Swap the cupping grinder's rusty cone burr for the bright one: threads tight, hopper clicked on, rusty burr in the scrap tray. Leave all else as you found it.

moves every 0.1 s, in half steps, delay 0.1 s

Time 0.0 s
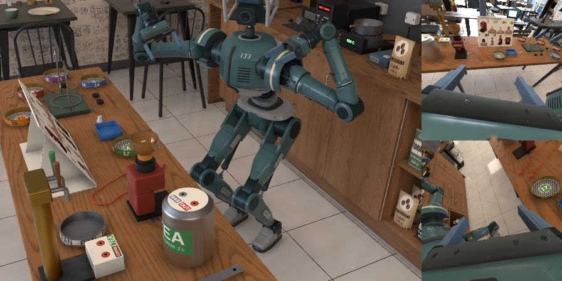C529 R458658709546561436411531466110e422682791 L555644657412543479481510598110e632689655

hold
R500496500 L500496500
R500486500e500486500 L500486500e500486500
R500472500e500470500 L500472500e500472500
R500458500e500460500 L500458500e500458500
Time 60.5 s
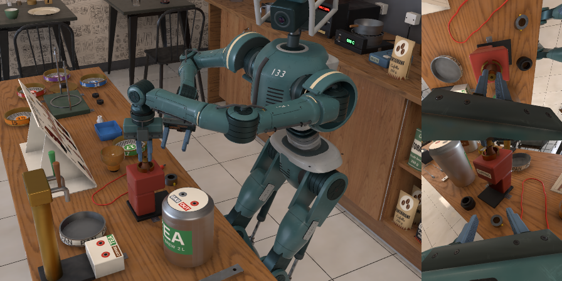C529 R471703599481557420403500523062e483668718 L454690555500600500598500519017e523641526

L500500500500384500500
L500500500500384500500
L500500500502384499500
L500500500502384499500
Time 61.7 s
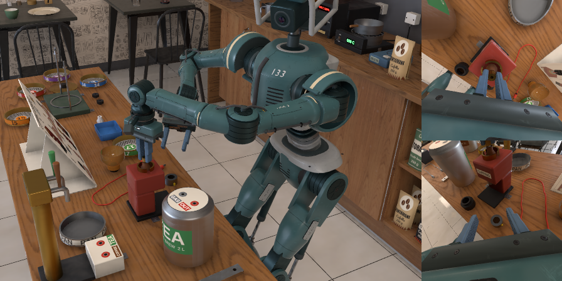C529 R471703599481557420403500523062e483668718 L454689555500600500411500545017e523642526

L500494500500382500500
L500496500500382500500
L500496500500384500500
L502496499502392499500
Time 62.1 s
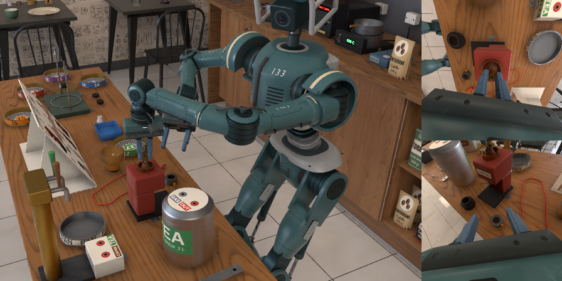C529 R471703599481557420403500523062e483667718 L454689555499600500407499464017e523643526

L500496500502430499500
hold
L500500500500496500500
hold
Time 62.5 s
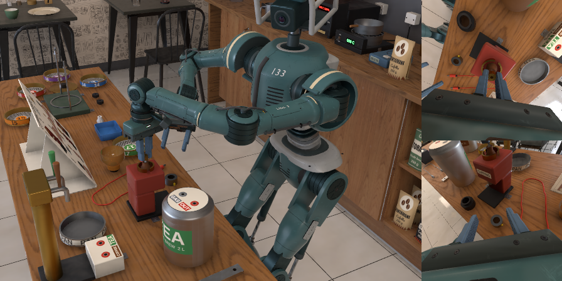C529 R471703599481557420403500523062e483667718 L454688555500600500429500430017e523643526

hold
R488482470502502499472 L502472483500498500500
R474464441 L506450459500496500500
R468450418500504500500 L509454425500494500500
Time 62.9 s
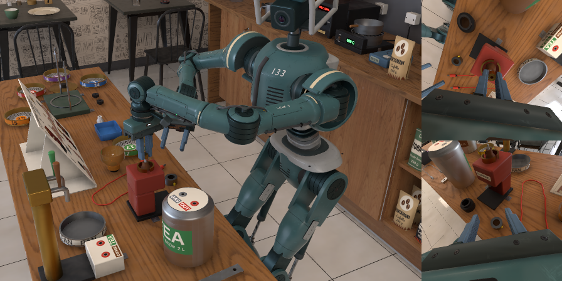C529 R469701595481558421403500523053e482669716 L455684553499600500430500429017e523642525

R465450414500504500500 L513480399499492498500
R464446412500506500500e450516399 L514492389499490498500
R462446413500506500500 L514494389500490500500
R464450412500506500500 L513494399500490500500
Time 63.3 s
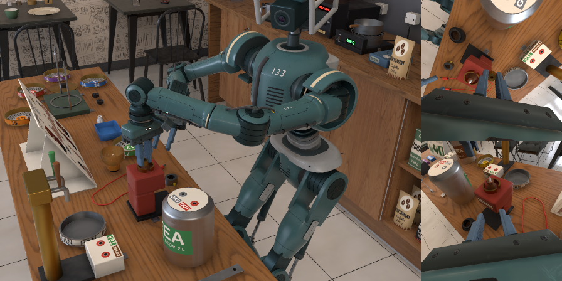C529 R463692579479558421403500526034e472675697 L457680536500600500433500425017e528638518

R465460414500504500500 L510494414500492500500
R469490423 L507496448
R476520434498502501500
R483534453
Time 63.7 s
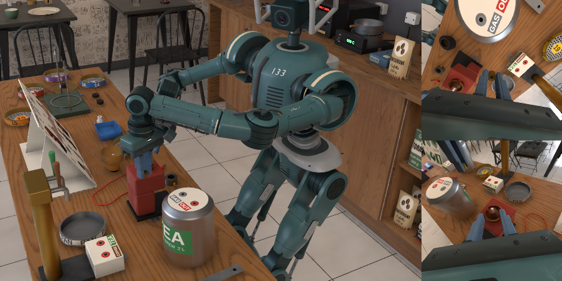C529 R456684562477558422404500529034e465675677 L459679519500600501437501422017e533638513

R489532468
R494520485
hold
R500500500
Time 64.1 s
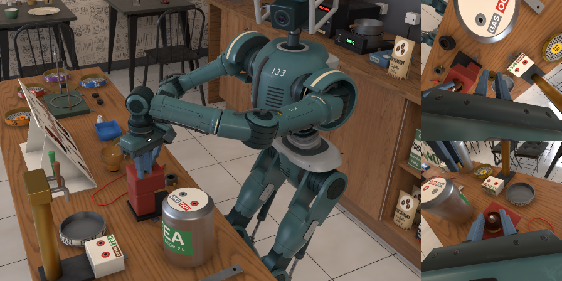C529 R454690554476558422404500529034e466678670 L460679518500600500437500422017e533638513

hold
R500500500500500500466
hold
hold
hold
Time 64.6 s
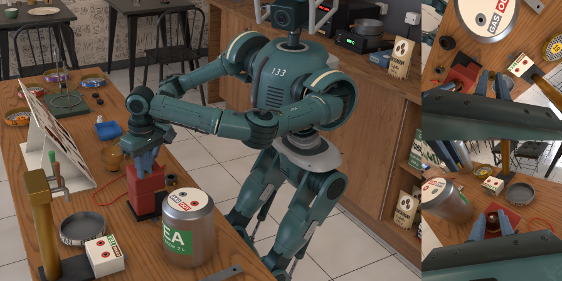C529 R454690554476558422404500529024e466678670 L460679518500600500437500422017e533638513

hold
hold
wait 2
R500460500
R497426505
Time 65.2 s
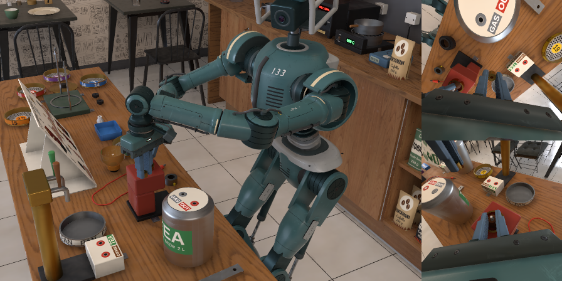C529 R454690554476557422404500529017e466678670 L459679519500600500437500422017e533638513

R480420524
R460448550e487462545
R440482572e499474573
R433510582e510486584
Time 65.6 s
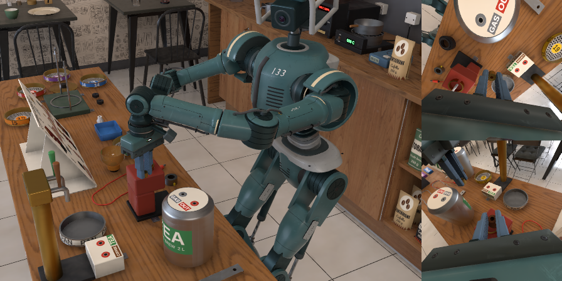C529 R450677559476558422404500529017e463671673 L460679518500600500437500422017e533638513

R428524587
R428526587
R428524587
R430526587
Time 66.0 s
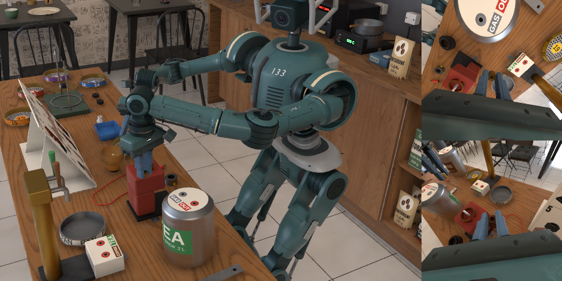C529 R437680574476558422404500529017e466669690 L459679519500600500437500422017e533638513

R428524587
R430524587
R435526590
R438528593
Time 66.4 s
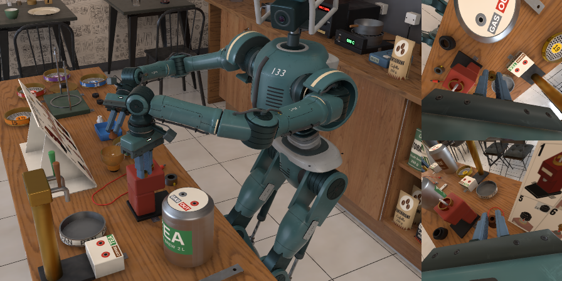C529 R422685592476558422404500529017e471667702 L459679519500600500437500422017e533638513

R443528598499500502500 L500500500
R450528600
R457530603
R463530603
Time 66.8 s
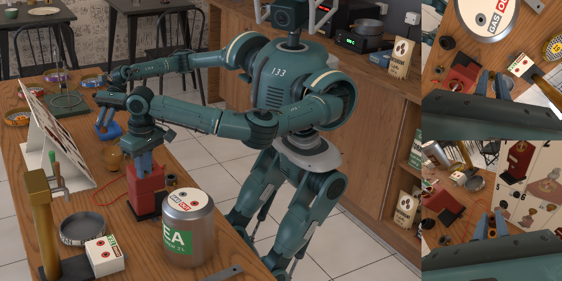C529 R409692615476557422404500529017e476666710 L459679518500600500437500422017e533638513

R470530605
R474530606500498500500
R481532608
R486532609
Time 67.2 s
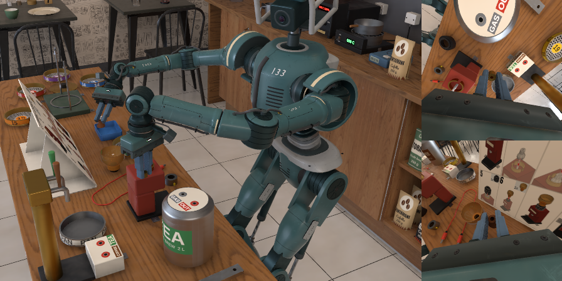C529 R403698634476557422404500529017e481665717 L459679518500600500437500422017e533638513

R488532611
R490532608
R489534606501500502500
R489538600
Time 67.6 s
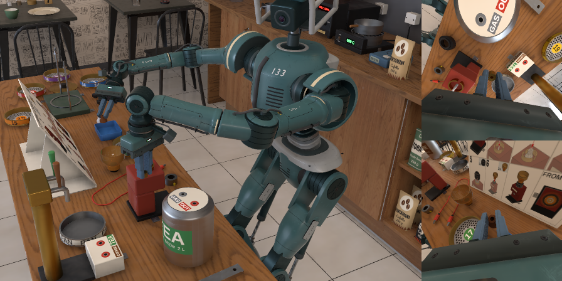C529 R399705660477557421404501528017e485664721 L459679518500600500437500422017e533638513

R492550572
R497558542
R498542517
hold
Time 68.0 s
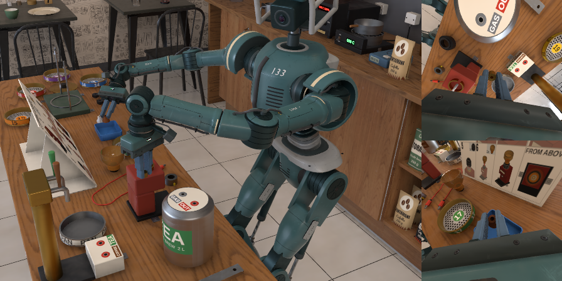C529 R398714675477557421404500528017e484668719 L459679519500600500437500422017e533638513

hold
hold
hold
hold
R501528502
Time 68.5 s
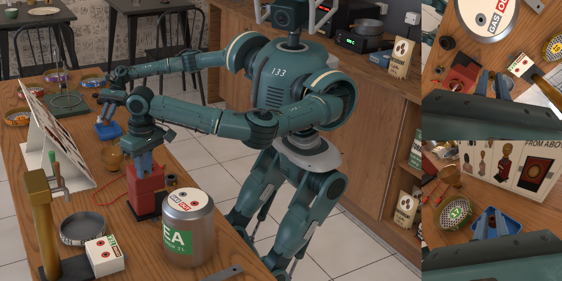C529 R398717676477557421404500528017e484668718 L459679518500600500437500422017e533638513

R501554502
R501558502
R500536500
R500518500
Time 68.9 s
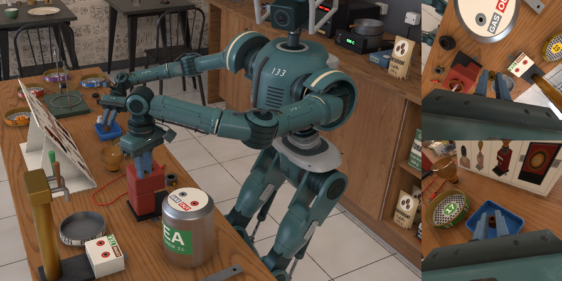C529 R398726677477557421404500528017e483672714 L459679519500600500437500422017e533638513

hold
hold
hold
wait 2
R501502502
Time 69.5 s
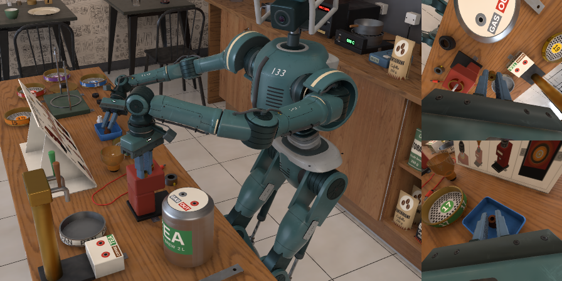C529 R398728677477557421404500528017e482674713 L459679518500600500437500422017e533638513

R501506502
R500506500
hold
hold
R499502498500498500515
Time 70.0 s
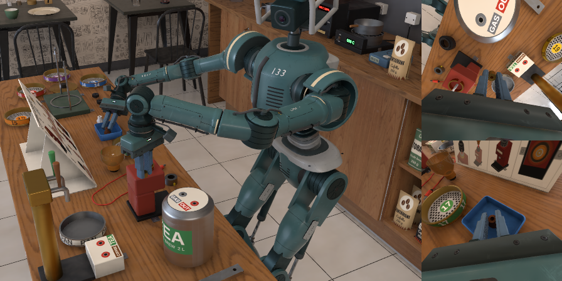C529 R398728677477557421404500528017e482674713 L460679518500600500437500422017e533638513

hold
R499502498500500500500
R500500500
R502480506
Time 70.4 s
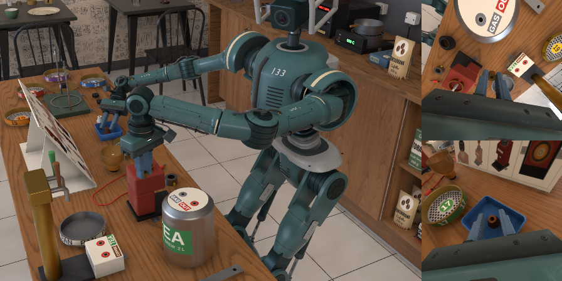C529 R398729677478558421404500527032e482674712 L459679518500600500437500422017e533638513

R504448515
R490432534500508500500
R468442550500520500500
R444462561500530500503
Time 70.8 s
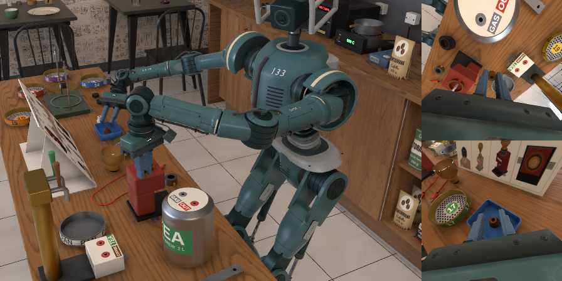C529 R398721680476558422404500529032e484670717 L460679518500600500437500422017e533638513

R431480566500536500500
R428492565500538500500
R432496564500538500500
R448498560500538500500
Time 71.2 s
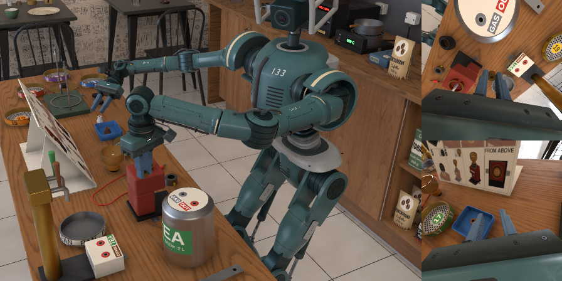C529 R385715693458558430414500551035e479667713 L459679519500600500437500422017e533638513

R473498553500538500500
R499496544501534502500
R525494531501530502500e573464588
R541496520500528500500e572434584
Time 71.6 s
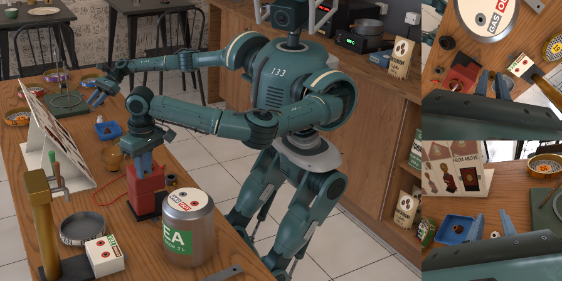C529 R378714704441558443430500572035e482667717 L459679518500600500437500422017e533638513

R540516510499526498500e550438557
R529536501499520498500
R516536498499512498500
R506516498
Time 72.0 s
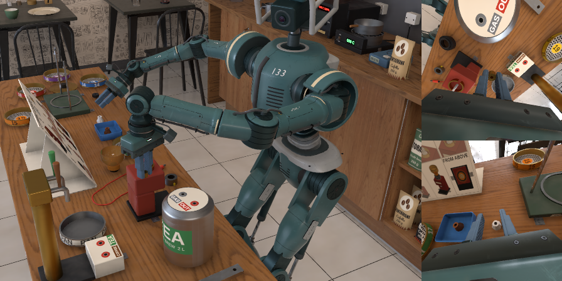C529 R386717707432558455444500583035e492656729 L460679518500600500437500422017e533638513

hold
R500500500
R500502500
R496522501
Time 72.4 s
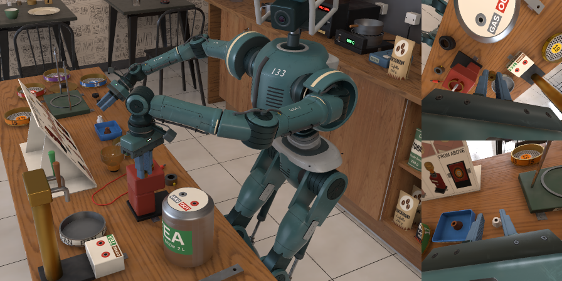C529 R386719707431558456446500584035e493656729 L460679518500600500437500422017e533638513

R493546504
R487552499
R484540494
R488520493
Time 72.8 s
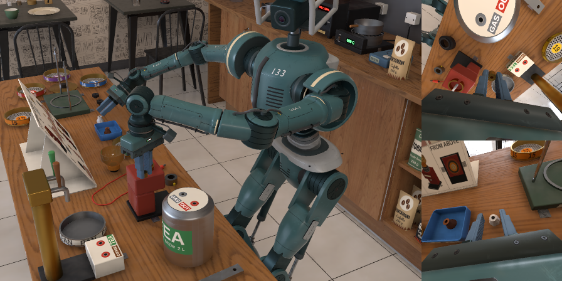C529 R385726707431558456446500584035e491663726 L459679519500600500437500422017e533638513

R495508497
hold
hold
R500500500500502500465
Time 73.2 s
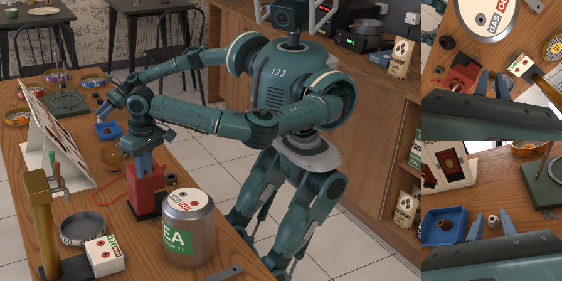C529 R383729706431558456446500584035e490667724 L459679518500600500437500422017e533638513

hold
hold
hold
hold
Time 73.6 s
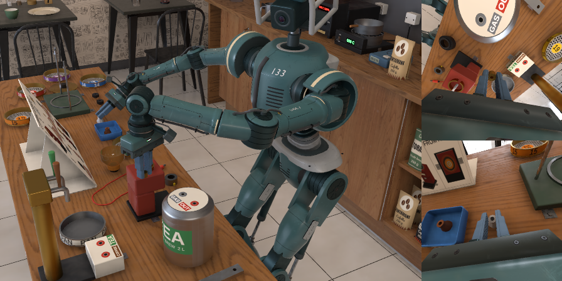C529 R383729706431558456447500585017e490666724 L459679518500600500437500422017e533638513

hold
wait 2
R502464491500498500500
R505430474500494500500
R513426441500486500500
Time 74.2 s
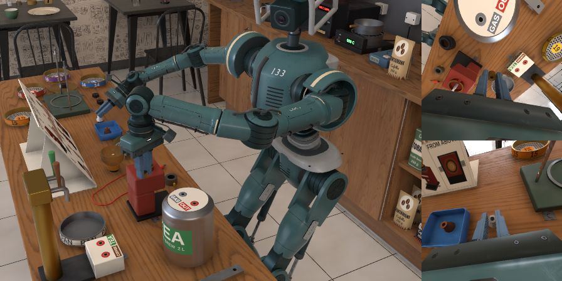C529 R383724705431558456446500584016e490665725 L459679519500600500437500422017e533638513

R519448408500480500500
R518462390500476500500
R520464387500476500500
R521464385500476500500
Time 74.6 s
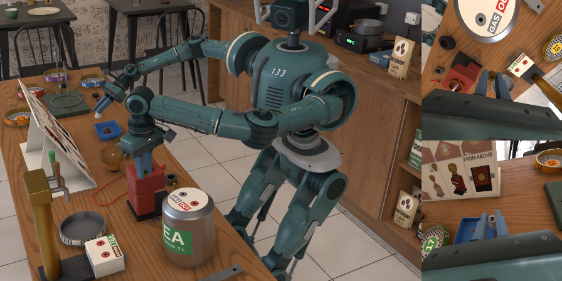C529 R387713686438558447435500576016e491656728 L459679518500600500437500422017e533638513

R522466387498476501500
R522466387498476501500
R523466386500476500500
R526466388500476500500
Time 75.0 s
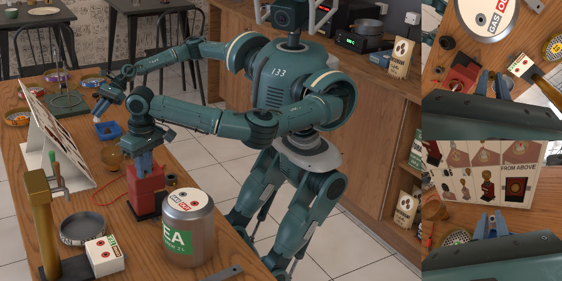C529 R391706663448557437423500564016e488657726 L459679519500600500437500422017e533638513

R530466388499478498500
R535468391499480498500
R538466393500482500500
R543468396498484501500e477504475
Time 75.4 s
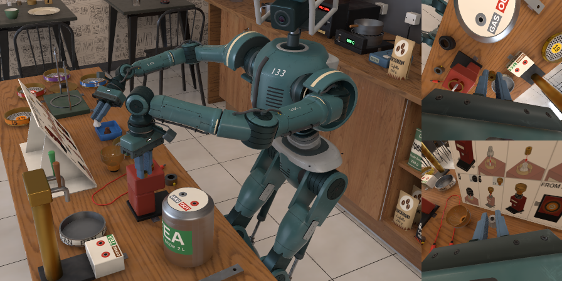C529 R398699640458558430414500551016e484660721 L459679518500600500437500422017e533638513

R549470396498486501500
R554470399500488500500
R557470402500488500500
R561470403500490500500
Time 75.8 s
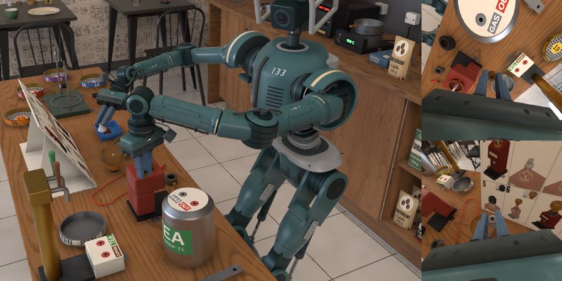C529 R408692618465558426410500543016e479661715 L459679518500600500437500422017e533638513

R564474406499492498500
R566474408500494500500
R568474407500494500500
R568472407500494500500
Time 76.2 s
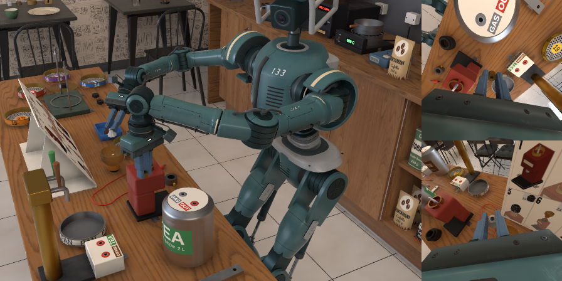C529 R419687601469558425408500538016e474663708 L459679518500600500437500422017e533638513

R566474408499494498500
R567474410500494500500
R569472409500494500500
R567472410500496500500e472506418
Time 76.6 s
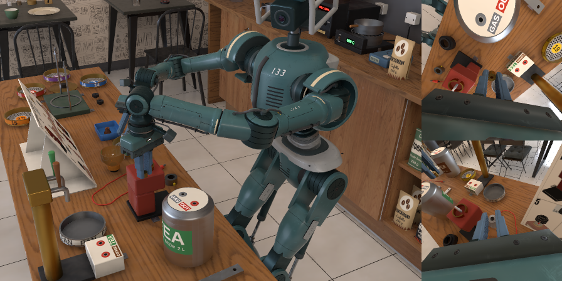C529 R433682582472558423406500534016e468667695 L459679518500600500437500422017e533638513

R566474408500496500500e475502414
R567478410500494500500
R562488415500494500500
R544514441
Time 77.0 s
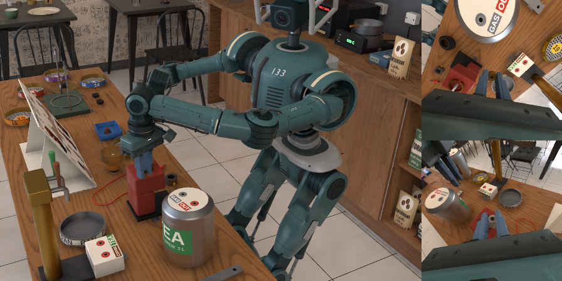C529 R447676563474558422405500531016e463668677 L459679518500600500437500422017e533638513

R523538469
R508542492
R501530498
R500514500
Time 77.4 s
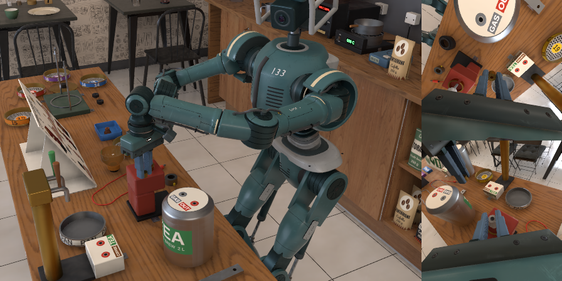C529 R454682554475557422405500530016e463672669 L459679519500600500437500422017e533638513

R500504500
hold
hold
R500518500
R500534500
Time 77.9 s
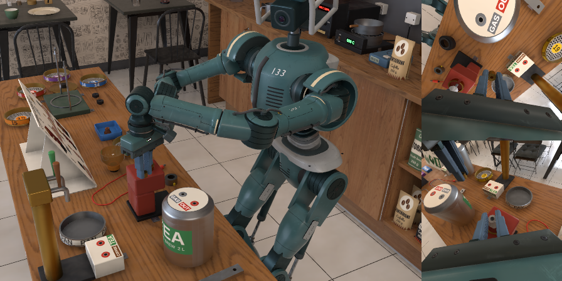C529 R454683554475557422405500530016e464673670 L459679518500600500437500422017e533638513

R500540500
R500528500
R501516502
hold
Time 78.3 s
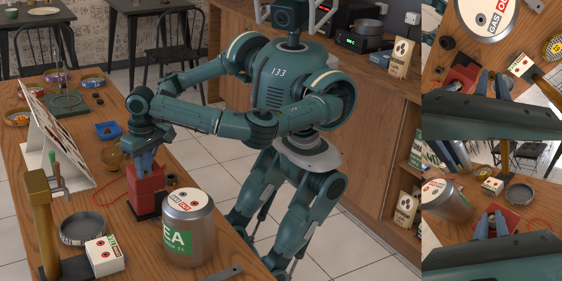C529 R454690554475557422405500530016e465676671 L460679519500600500437500422017e533638513

hold
R500508500502500499518
hold
R500504500
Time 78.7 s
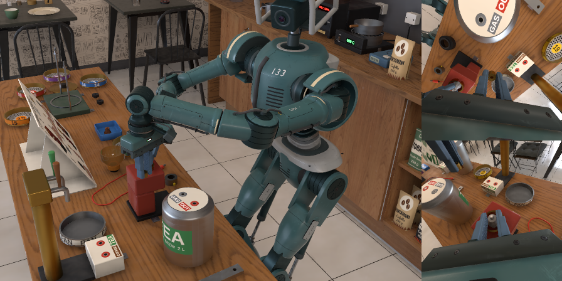C529 R454690554475557422405500530020e465676671 L460679518500600500437500422017e533638513

hold
R502494506 L499500504
R509470527 L496500530500506500500
R518452553500498500528 L492500562500516500500
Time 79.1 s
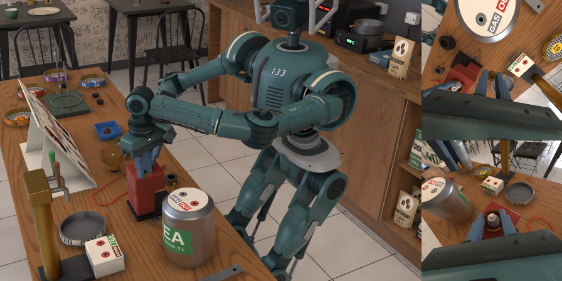C529 R454690554475557422405500530034e465676671 L459679519500600500437500422017e533638513

R526478576 L490498586498522501500
R533524586499496498500e520496592 L490498594500524500500
R535562584501496498500 L488500596500524500500
R534576580500496500500 L488502594500522500500
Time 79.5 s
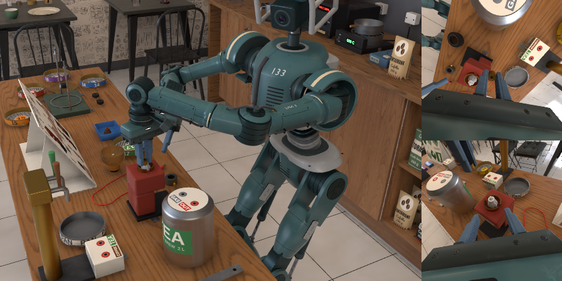C529 R460689571477557421404500528060e467674685 L457679536500600500426500433017e529638517

R533584578500494500500 L489512590500522500500
R533586578500494500500 L491522577502520499500
R533584576 L494536549502512499500
R531584568500496500500 L497540521
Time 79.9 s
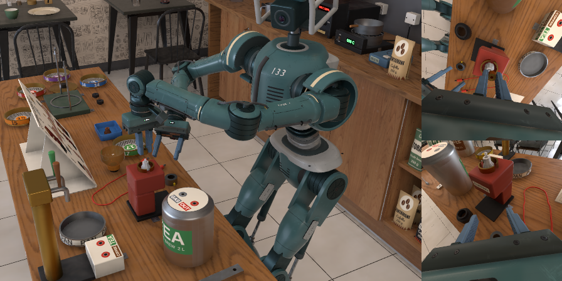C529 R466706587480557421403500525062e476675704 L455682554500600500417500444017e523639525

R520580542 L500528506500502500500
R510574514502496499500e514514507
R504548499 L498502501
hold
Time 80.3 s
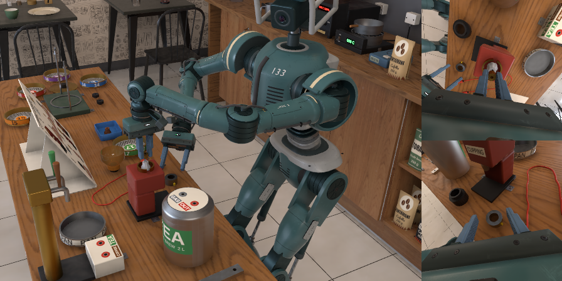C529 R470722594482558420402500522062e483676713 L455687555500600500416500446017e523641526

hold
hold
hold
R497514488 L499500498
R494528479 L499502498
